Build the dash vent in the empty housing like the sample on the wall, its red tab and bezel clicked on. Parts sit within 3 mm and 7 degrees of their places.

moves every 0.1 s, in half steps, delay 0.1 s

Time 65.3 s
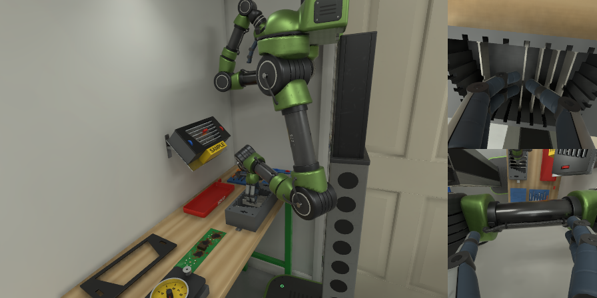C518 R548491555500600500409500541126t500425646i512574647m488574647e503514577 L523640494497600495551506586009t500514645i512489647m488489646e557595407

L531438546510500494500t500499500m500499500
L551456581m500499500
L566476610506500498500
L577492629
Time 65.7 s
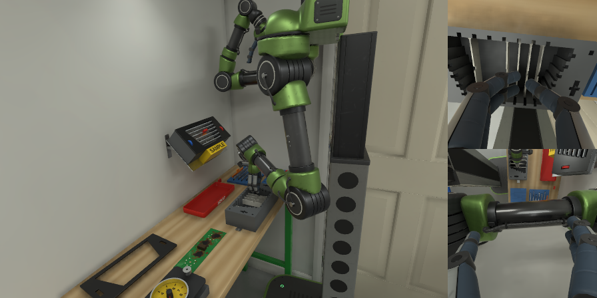C518 R548491555500600500409500541126t500425646i512574647m488574647e503514577 L530632506499600499551501586008t500513646i512489647m488488646e550598413

L580496634
L578500631
L574506619
L568514609
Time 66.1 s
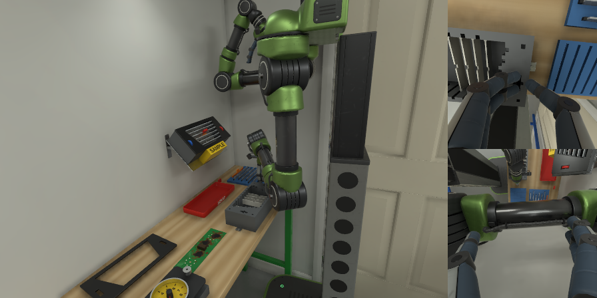C518 R548491555500600500409500541126t500425646i512574647m488574647e502514576 L543632528500600500551501586008t500513646i512489647m488488646e542600430

L562520598
L558524595
L555526592
L555526592
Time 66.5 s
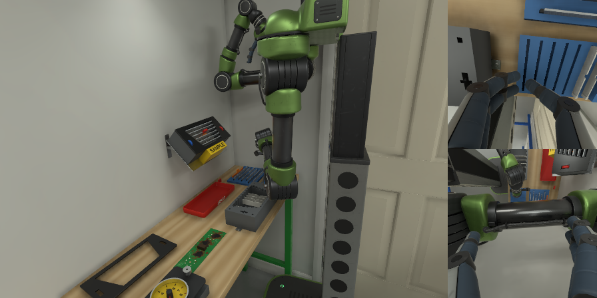C518 R549491555500600500409500541126t500425646i512574647m488574647e503514576 L553636545500600500551501586008t500513646i512489647m488488646e542600446

L555526592
L557526592
L556526590
L550524579
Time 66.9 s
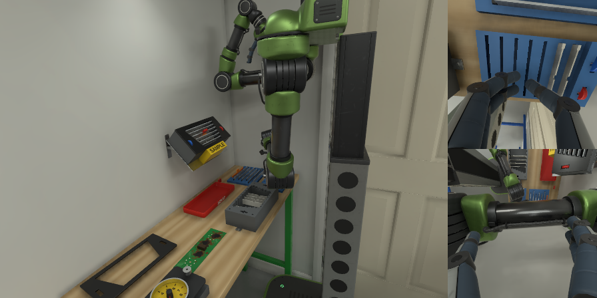C518 R549491555500600500409500541126t500425646i512574647m488574647e503514576 L563641561500600499551501586008t500513646i512489647m488488646e545597461

L540518566
L526510539
L514504518
hold
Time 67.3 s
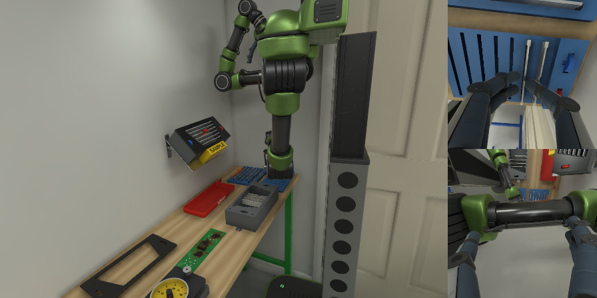C518 R549491555500600500409500541126t500425646i512574647m488574647e502514576 L568643570500600500551500586008t500513646i512489647m488488646e547594469

hold
hold
hold
hold
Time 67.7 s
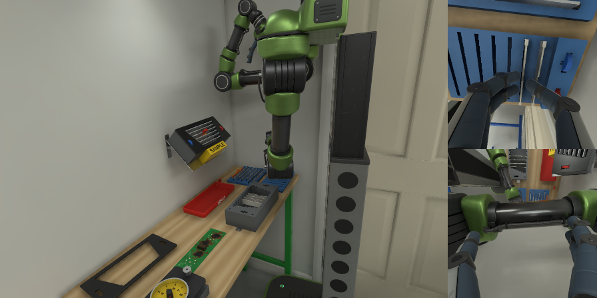C518 R548491555500600500409500541126t500425646i512574647m488574647e502514576 L568643570500600500551500586008t500513646i512489647m488488646e547594469

L499510498
L499520498
L499530496
L501528497
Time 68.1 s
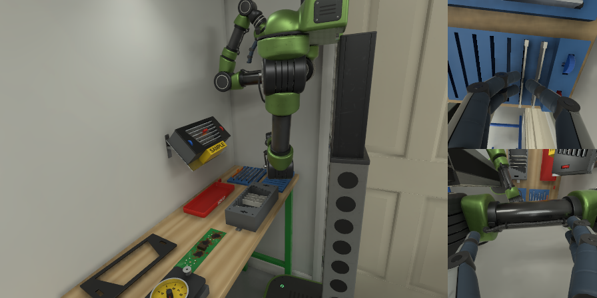C518 R549491555500600500409500541126t500425646i512574647m488574647e502514576 L568646570500600500551500586008t500513646i512489647m488488646e547594469

L501520497
hold
hold
Lt500496500i500505500m500504500
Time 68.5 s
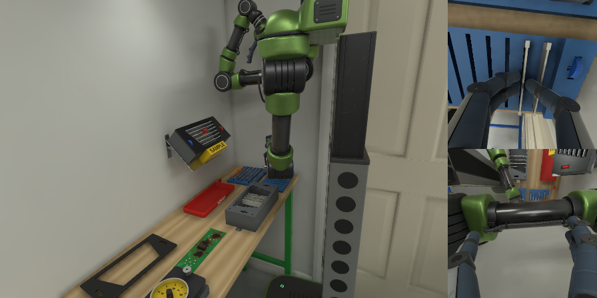C518 R549491555500600500409500541126t500425646i512574647m488574647e502514576 L568649570500600500551500586008t500513646i512489647m488488646e547594469

Lt500495500
Lt500495500i500506500m500504500
Lt500495500i500505500m500505500
Lt500499499i500502499m500501500
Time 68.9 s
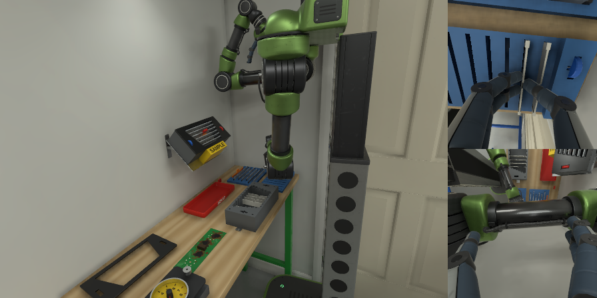C518 R549491555500600500409500541126t500425646i512574647m488574647e502514576 L568649570500600500551500586000t500509646i512493648m488492647e547594469

Lt500493497i500506497m500504498
Lt500487493i500511494m500509495
L501500497t500483491i500514493m500512494
hold
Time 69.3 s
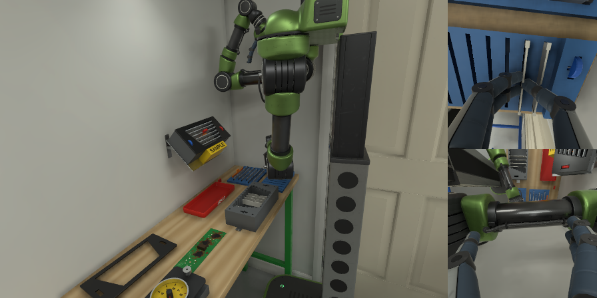C518 R549491555500600500409500541126t500425646i512574647m488574647e502514576 L568649570500600500551500586000t500508645i512494647m488493646e547594469

hold
hold
hold
L500498496
hold
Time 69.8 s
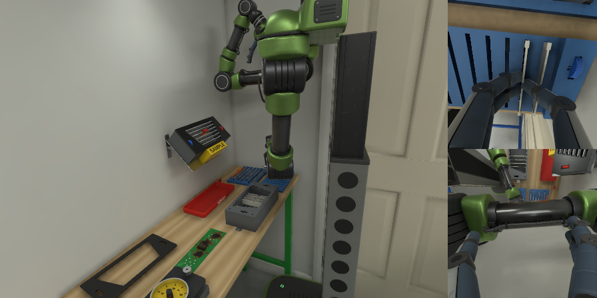C518 R549491555500600500409500541126t500425646i512574647m488574647e502514576 L568649570500600500551500586000t500507645i512494647m488493646e547594469

hold
L501498497
hold
hold
L496482491
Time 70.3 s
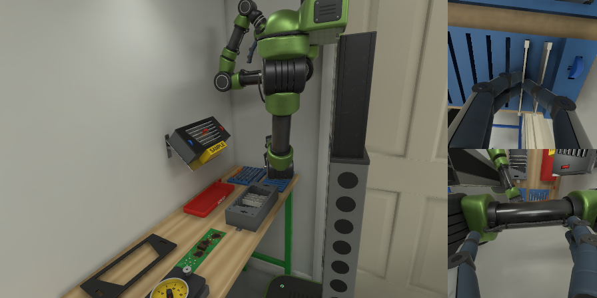C518 R549491555500600500409500541126t500425646i512574647m488574647e502514576 L568649570500600500551500586000t500507645i512494647m488493646e547594469

L491464482
L478444459
L465434436
L451424412
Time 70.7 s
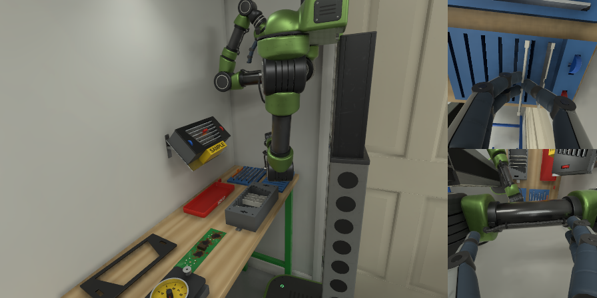C518 R549491555500600500409500541126t500425646i512574647m488574647e502514576 L565641565500600501551500586000t500507644i512494647m488493646e546596464

L443420398
L436434383499500498500
L430456375
L426480368499500498500
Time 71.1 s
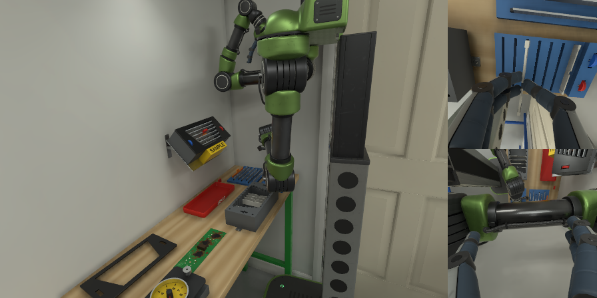C518 R548491555500600500409500541126t500425646i512574647m488574647e503514577 L554630547501600501551499586000t500507644i512494647m488493646e542600448

L424492364499500498500
L423498362499500496500
L423500362499500496500
L424502364500500496500
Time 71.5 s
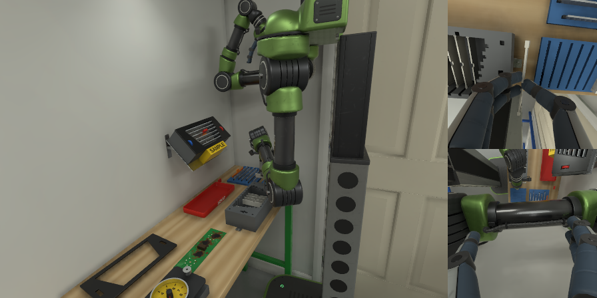C518 R548491555500600500409500541126t500425646i512574647m488574647e503514577 L541629524503600501551497586000t500507644i512494647m488493646e543600427

L425502366
L429502371501500497500
L435502381499500498500
L447504402
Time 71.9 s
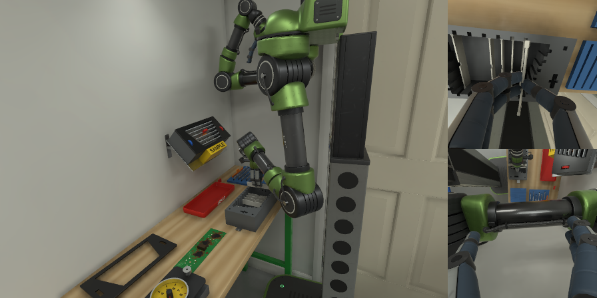C518 R548491555500600500409500541126t500425646i512574647m488574647e503514577 L528629502506600502551495586000t500507644i512494647m488493646e554597411

L457506422
L466510440
L473510452
L484508470
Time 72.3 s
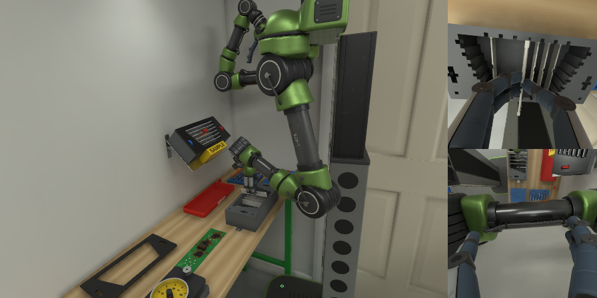C518 R548491555500600500409500541126t500425646i512574647m488574647e503514577 L521630491506600502551495586000t500507644i512494647m488493646e563595409

L492504484t500486493i500514493m500512494
L498500494
hold
hold
hold
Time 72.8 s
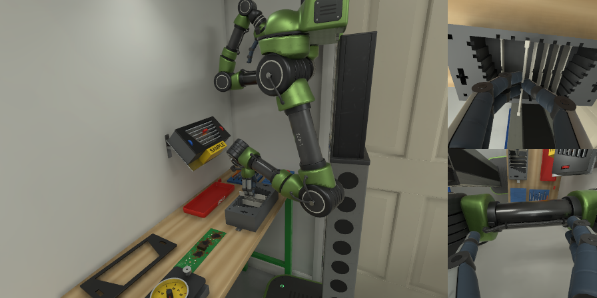C518 R548491555500600500409500541126t500425646i512574647m488574647e503514577 L520631489505600502551496586000t500507645i512494647m488493646e564594410

hold
L503500501
hold
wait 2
L501504502493500503500
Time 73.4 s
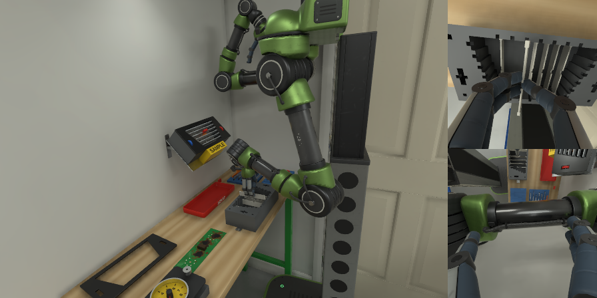C518 R548491555500600500409500541126t500425646i512574647m488574647e503514577 L520631489505600502551496586000t500507645i512494647m488493646e564594410

L501508504488498507500
L501510504488498507500
L503508501
L501506497
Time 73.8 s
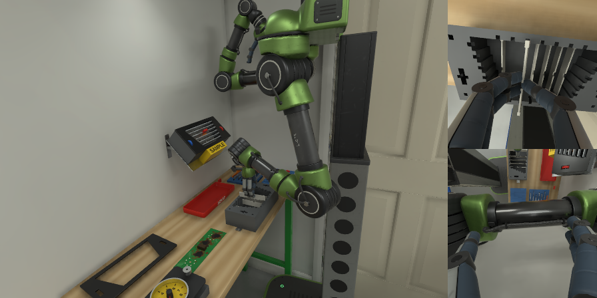C518 R548491555500600500409500541126t500425646i512574647m488574647e503514577 L520632489502600495550503586000t500507645i512494647m488493646e561595410

L501504497499498498500
L497504499
L496504501500500500500
L499504503
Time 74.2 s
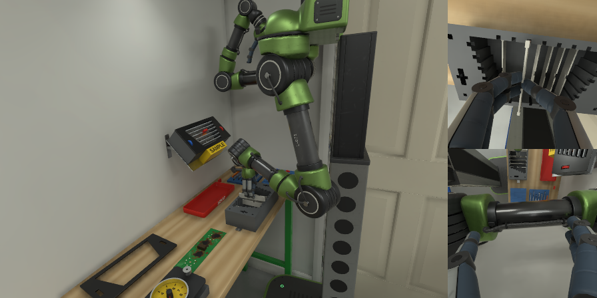C518 R548491555500600500409500541126t500425646i512574647m488574647e503514577 L519633489503600495550503587000t500507645i512494646m488493646e561595410

L500504500501502504500
L502504499502502506500
L502504499498502507500
L504504500495500508500
